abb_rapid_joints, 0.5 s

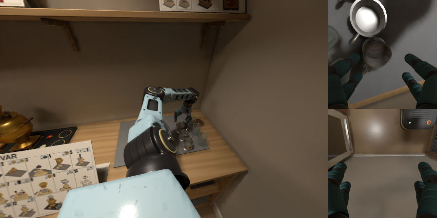R joints 25 128 -16 102 -54 95 90, 330 -478 1209, 0 0 -100, 0 100 0, 112, tips 19 -66 131, 19 66 131, -19 66 131, -19 -66 131. L joints 37 86 -52 65 -93 86 148, 322 657 917, -22 4 -98, -96 18 22, 71, tips 18 44 131, 19 -44 131, -19 -43 131, -19 44 132. Torso joints 742. Base. Head 78 36. Camera 70 86 1458, 17 79 -59, 98 -21 0
T_ROB_R: MoveAbsJ [24.6,127.7,-15.9,102.4,-53.8,94.6,90.4], vmax, fine, tool0;
T_ROB_R: g_MoveTo 111.7;
T_ROB_R: Set_thumb [18.6,-65.9,131.2];
T_ROB_R: Set_index [18.6,65.7,131.2];
T_ROB_R: Set_middle [-18.6,65.7,131.2];
T_ROB_R: Set_ring [-18.6,-65.7,131.2];
T_ROB_L: MoveAbsJ [37.2,86.4,-52.4,65.3,-93.3,85.6,147.6], vmax, fine, tool0;
T_ROB_L: g_MoveTo 71.1;
T_ROB_L: Set_thumb [18.3,43.6,131.1];
T_ROB_L: Set_index [18.6,-43.7,131.2];
T_ROB_L: Set_middle [-18.6,-43.4,131.4];
T_ROB_L: Set_ring [-18.6,43.5,131.6];
Set_torso [741.8];
Set_base [0.0,0.0,0.0];
Set_head [78.1,35.8];

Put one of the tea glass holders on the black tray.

T_ROB_L: MoveAbsJ [36.3,85.2,-52.9,64.0,-93.2,84.1,148.3], vmax, fine, tool0;
T_ROB_L: g_MoveTo 71.4;
T_ROB_L: Set_thumb [18.3,43.7,131.5];
T_ROB_L: Set_index [18.6,-44.1,131.2];
T_ROB_L: Set_middle [-18.6,-43.7,131.4];
T_ROB_L: Set_ring [-18.6,43.8,131.6];
